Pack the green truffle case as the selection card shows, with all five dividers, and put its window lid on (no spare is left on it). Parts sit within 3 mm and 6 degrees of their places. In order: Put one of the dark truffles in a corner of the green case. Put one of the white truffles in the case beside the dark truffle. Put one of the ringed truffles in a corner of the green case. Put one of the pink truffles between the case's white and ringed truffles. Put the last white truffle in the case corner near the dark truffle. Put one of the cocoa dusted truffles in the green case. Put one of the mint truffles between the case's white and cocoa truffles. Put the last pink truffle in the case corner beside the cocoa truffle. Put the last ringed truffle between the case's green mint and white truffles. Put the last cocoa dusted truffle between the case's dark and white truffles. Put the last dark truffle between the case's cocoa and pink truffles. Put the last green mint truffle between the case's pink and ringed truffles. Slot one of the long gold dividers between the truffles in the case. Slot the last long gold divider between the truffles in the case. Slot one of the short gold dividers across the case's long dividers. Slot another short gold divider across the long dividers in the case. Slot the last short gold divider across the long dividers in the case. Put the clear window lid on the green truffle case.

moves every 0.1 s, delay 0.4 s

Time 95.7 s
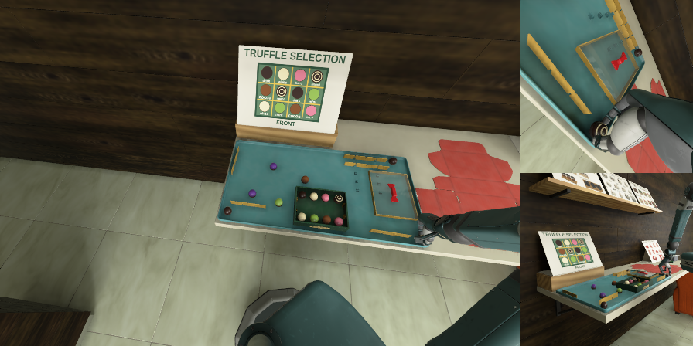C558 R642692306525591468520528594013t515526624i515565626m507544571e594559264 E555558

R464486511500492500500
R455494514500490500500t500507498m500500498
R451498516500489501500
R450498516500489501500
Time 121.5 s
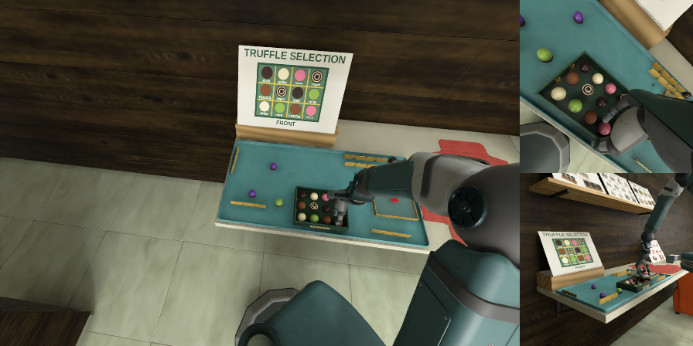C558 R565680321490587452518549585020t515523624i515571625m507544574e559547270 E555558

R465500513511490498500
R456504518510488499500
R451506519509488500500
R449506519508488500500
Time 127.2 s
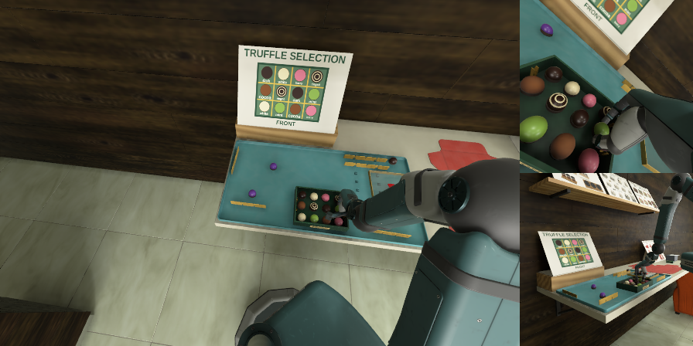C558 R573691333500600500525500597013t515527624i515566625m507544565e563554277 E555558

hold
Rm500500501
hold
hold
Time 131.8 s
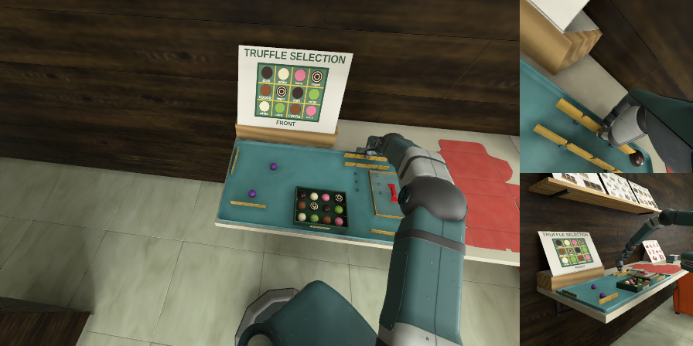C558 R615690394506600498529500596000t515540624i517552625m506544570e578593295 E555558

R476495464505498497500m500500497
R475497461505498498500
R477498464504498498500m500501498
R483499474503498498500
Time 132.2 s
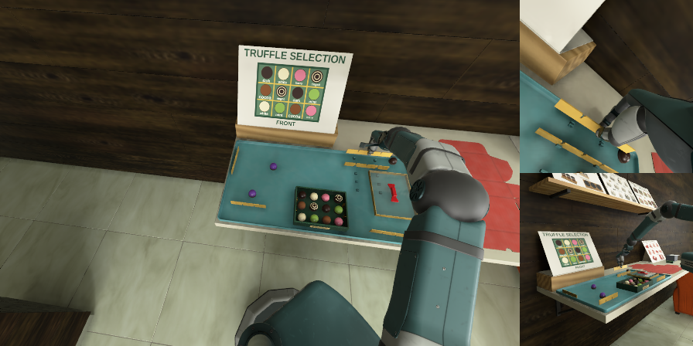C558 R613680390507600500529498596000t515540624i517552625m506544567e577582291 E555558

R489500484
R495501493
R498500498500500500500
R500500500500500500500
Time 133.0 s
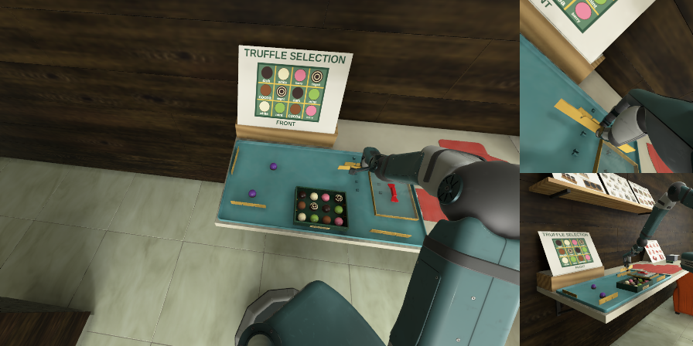C558 R600678371511599510524487596000t515540624i517552625m506545564e571563282 E555558

B488500496
R499499500t502510496m500500499 B475500491
B462500487
B451501484
B444501481
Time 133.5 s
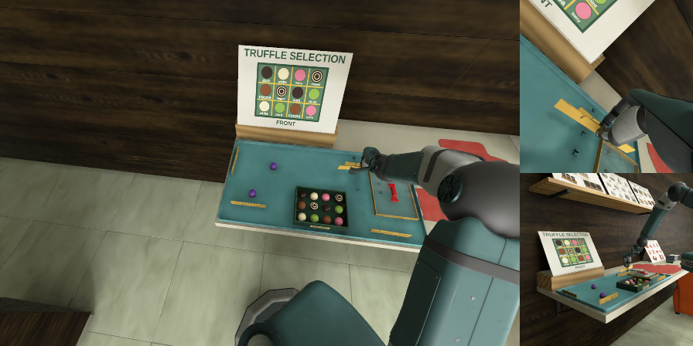C558 R600678371511599510524488596000t515540624i517552625m506545564e571563282 E555558

B440501481
B439501480
R501500499 B440501480
B446501482
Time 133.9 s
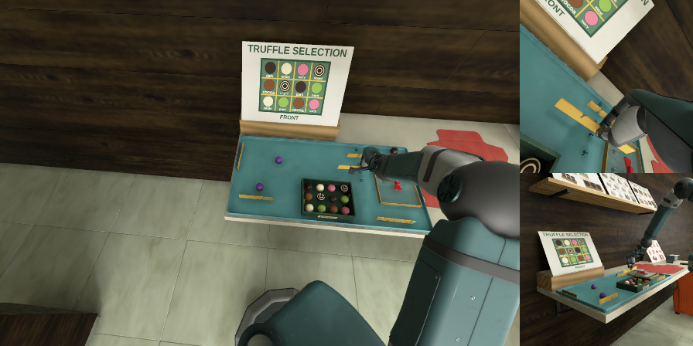C558 R600678371511599510524488596000t515540624i517552625m506545563e573563284 E555558

R500500501 B454501485
B465500488
R501501501 B477500493
B490500496
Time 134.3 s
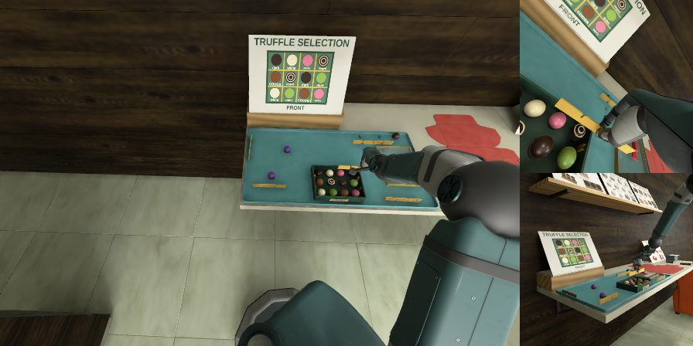C558 R600678371512599510524487596000t515540624i517552625m506545563e573563285 E555558

hold
hold
hold
hold
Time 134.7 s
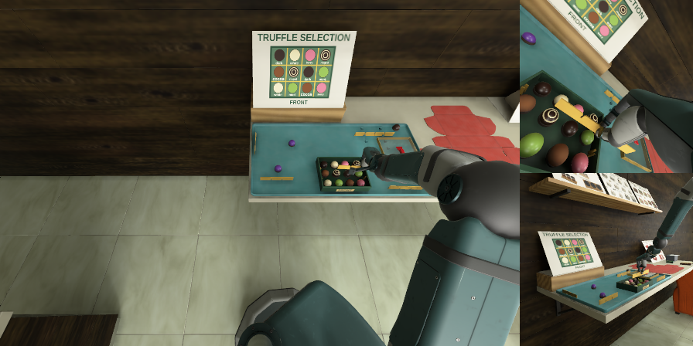C558 R600677371512599510524487596000t515540624i517552625m506545563e572563283 E555558

hold
hold
R496500502
R491500504500499501500
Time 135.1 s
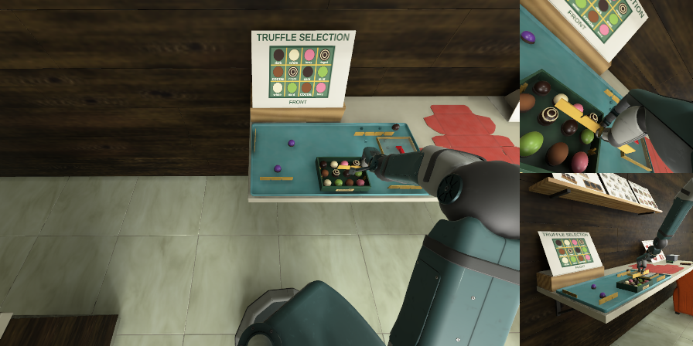C558 R600678371511599510524487596000t515540624i517552625m506545563e571563282 E555558

R485500509499499502500
R479500512499499503500
R475500514500499504500
R475501513500498503500
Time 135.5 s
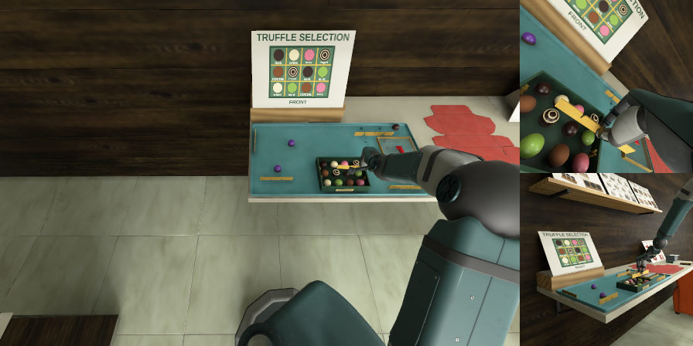C558 R599678372511599510524487596000t515540624i517552625m506545563e570563283 E555558

R481500510499499502500
R488500506499499502500
R494500503
hold
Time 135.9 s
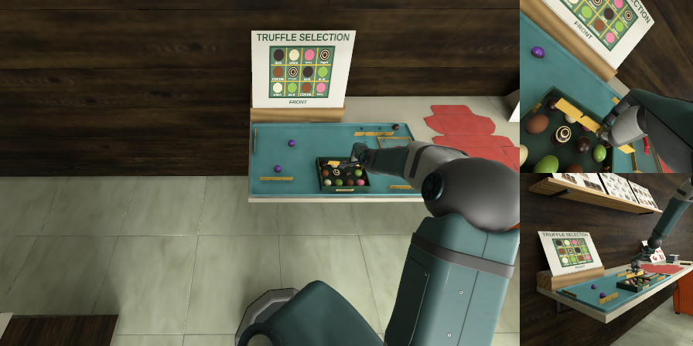C558 R589678377506599509523489597000t515540624i517552625m506545563e567564285 E555558

hold
hold
R500503501501500500500
R500506501
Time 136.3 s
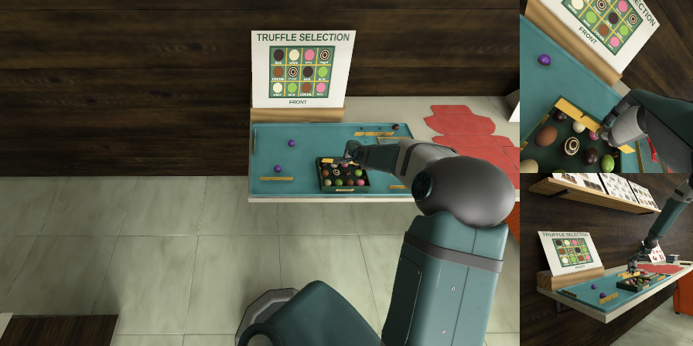C558 R585678379504600508522491597000t515540624i517552625m506545563e565565286 E555558

R500508501
R500508501t503510497
R500508500
R499508500
R500506500
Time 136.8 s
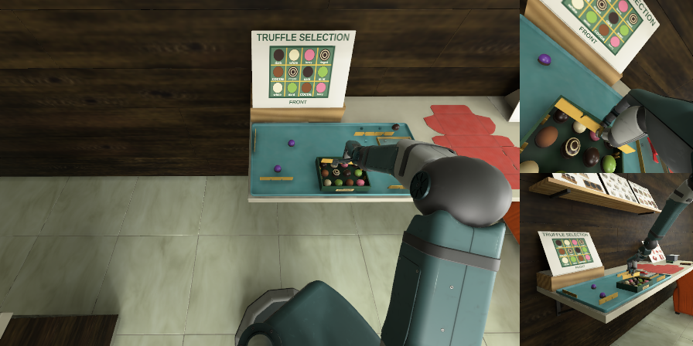C558 R585679380504599509522490597000t515540624i517552625m506545563e565566287 E555558

R502503500
R502501499501499499500
R500501498501498498500
R499502497501497497500
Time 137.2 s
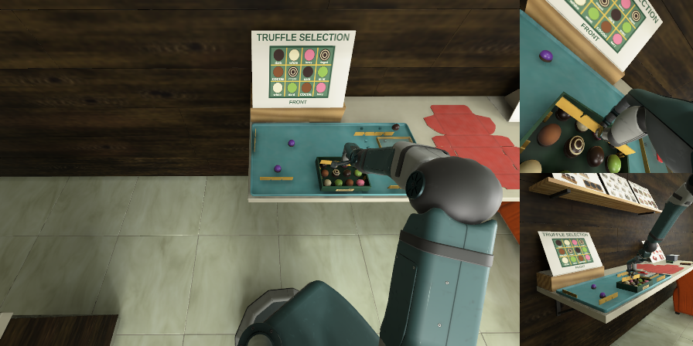C558 R585683380504599509522490597000t516540624i517552625m506545563e565569288 E555558

R499503497501497497500
hold
hold
hold
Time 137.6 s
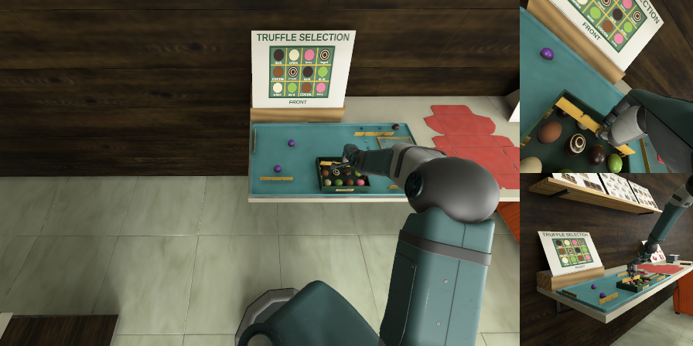C558 R585684380506599510520489597000t516540624i517552625m506545563e565569289 E555558

R499499500497498499500
R499499501495496498500
hold
hold
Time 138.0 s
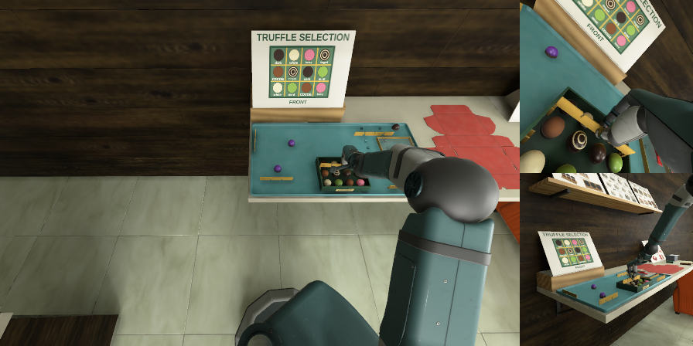C558 R585685379508599511517488598000t516540624i517552625m506545563e565569289 E555558

hold
R500501500
R501502500
R501504500
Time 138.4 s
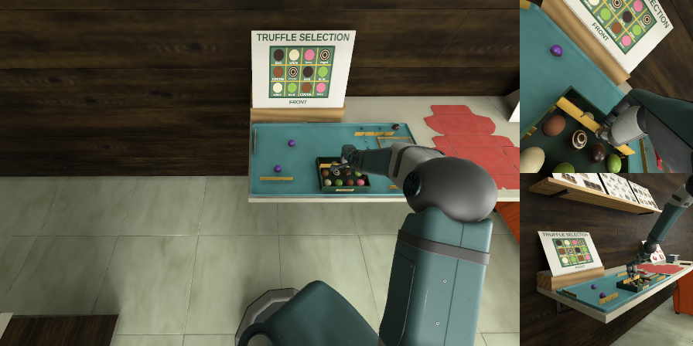C558 R585685379510599507514492599000t516540624i517552625m506545563e565569289 E555558

R501505499
R500507499
R500508500
R500509500
R500509500
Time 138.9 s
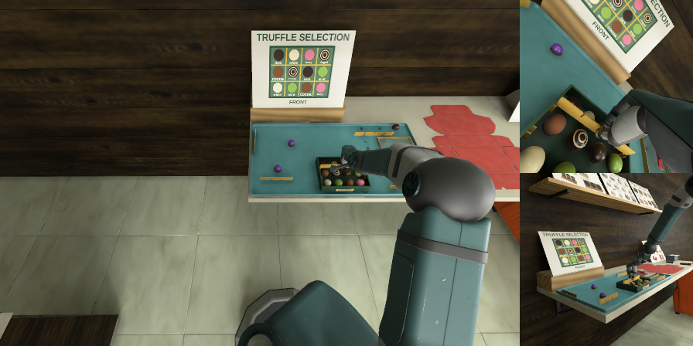C558 R585686379510599507514492599000t516540624i517552625m506545563e565570289 E555558

R500507500
R500504500t501508497i501493497
Rt500503499i500498499
Rt500499500i500501500
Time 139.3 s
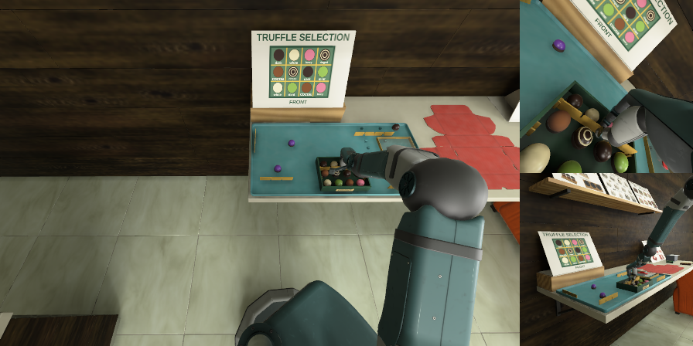C558 R585690379510599507514492599000t516540624i517552625m506545563e566572290 E555558

Rt501497500i500503500
Rt501496500i500503500
Ri500503500
Rt499499500i499503500m500500502
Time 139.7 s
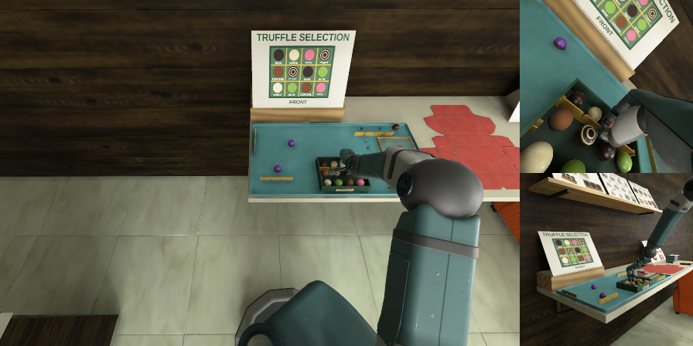C558 R585691379510599507514492599000t516539624i517553625m506545563e566574291 E555558

Ri499503500m500499505
Rt499500500m500497506
Rm500499506
Rt499499500
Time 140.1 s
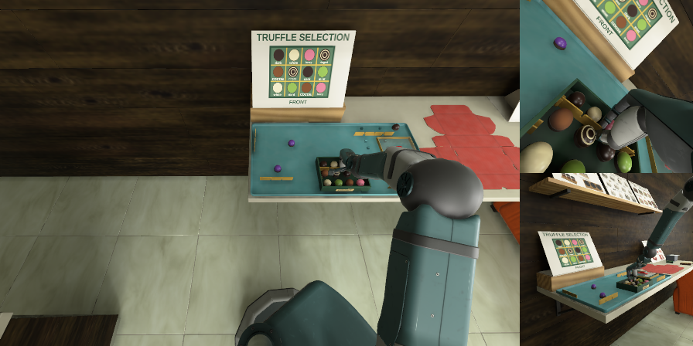C558 R585691379510599507514492599000t517535624i517556625m506545563e566574291 E555558

Rm500501504
Rm500500502
Rm500500502
R500494500m500500502
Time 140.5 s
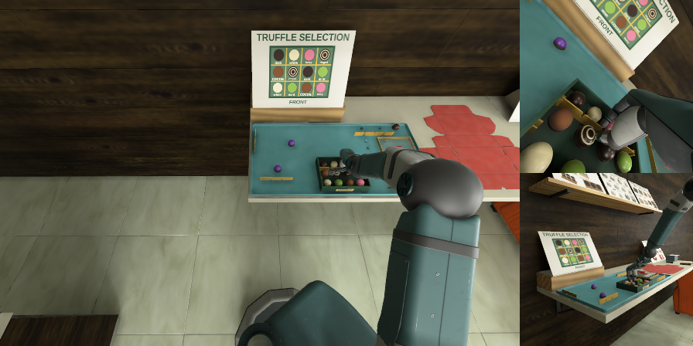C558 R585691379510599507514492599000t516536624i516558625m506543570e566574291 E555558

R500486500
R500479499
R498476500i499501500
R491481503499500502500
R481490506497500504500
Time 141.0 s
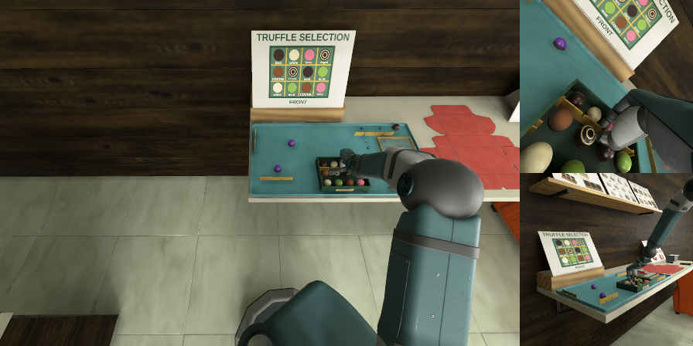C558 R585690379510599507514492599001t515535624i516558625m506543573e566573291 E555558

R473497510496500505500
R468501511496500506500
R474502509497501505500
R482501505498500503500
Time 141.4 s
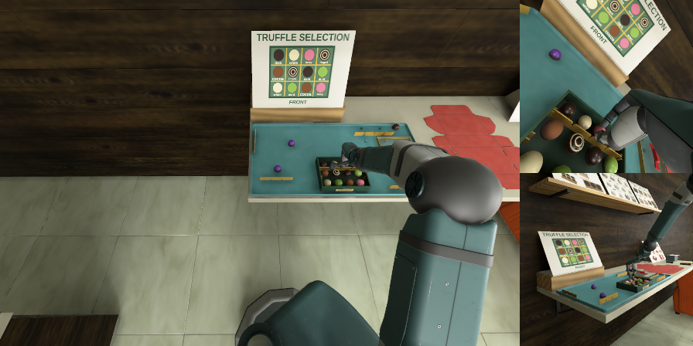C558 R583681380509599507514492599001t515535624i516559625m506543574e564568288 E555558

R491500502
hold
hold
hold
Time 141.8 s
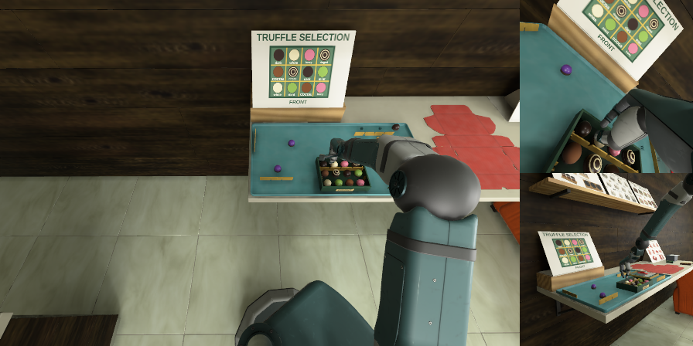C558 R571681384501600501515499599002t515535624i516559625m506543574e560569290 E555558

B503500500
B510500500
B521500500
B533500500
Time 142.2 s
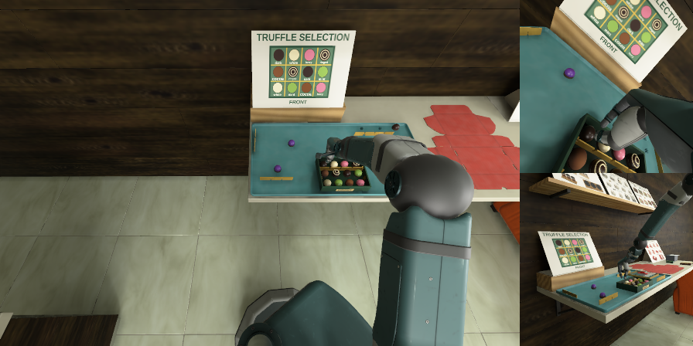C558 R569681384500600500515500599002t515535624i516559625m506543574e558570290 E555558

B543500500
B552500500
B558500500
B562500500
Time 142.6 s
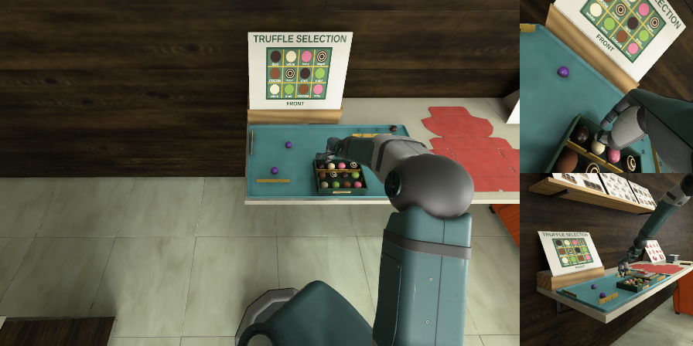C558 R569681384500600500515499599002t515535624i516559625m506543574e558570290 E555558

B564500500
B565500500
B563500500
B559500499
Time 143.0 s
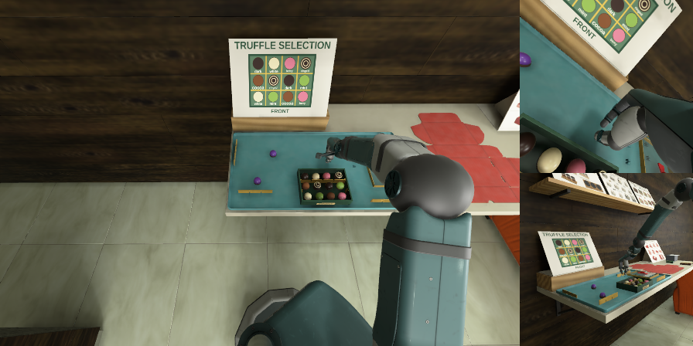C558 R569681384500600500515500599002t515535624i516559625m506543574e556570288 E555558

B553500499
B545500500
B535500500
B524500500
